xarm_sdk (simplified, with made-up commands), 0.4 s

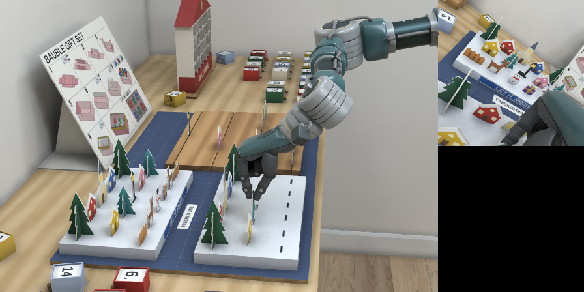R 565 144 92, 11 -2 -99, 97 -22 11, 0, tips 15 40 124, 17 52 126, 7 45 63, -10 43 55, -22 42 51. Base. Camera 498 1237 654, 11 -91 -39, -99 -11 -2
arm.set_servo_cartesian([564.5, 144.2, 92.5, 173.7, -0.5, 77.5])
arm.set_gripper_position(0)
arm.move_thumb(15.3, 39.9, 124.3)
arm.move_index(16.6, 51.8, 125.6)
arm.move_middle(6.6, 45.3, 62.5)
arm.move_ring(-10.5, 43.2, 55.5)
arm.move_little(-22.1, 42.0, 50.7)
base.move(0.0, 0.0, 0.0)

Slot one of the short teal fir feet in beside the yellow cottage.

arm.set_servo_cartesian([564.4, 144.2, 87.9, 173.1, -0.7, 78.5])
arm.set_gripper_position(3)
arm.move_thumb(18.2, 50.9, 120.3)
arm.move_index(18.6, 41.8, 121.6)
arm.move_middle(6.6, 44.5, 62.9)
arm.move_ring(-10.7, 43.6, 55.3)
arm.move_little(-21.4, 41.2, 51.3)
